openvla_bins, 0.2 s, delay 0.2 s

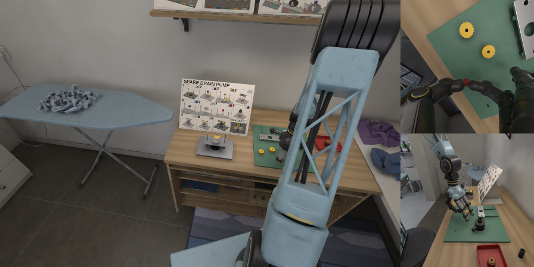R 419 121 986, 0 71 71, 63 -55 55, 6, tips 0 -17 158, 30 101 174, 0 12 160, -30 100 174. Camera 1639, 0 -70 -71

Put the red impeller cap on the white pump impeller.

104 113 123 128 111 110 0 128 128 128 128 128 128 128 128 128 128 128 128
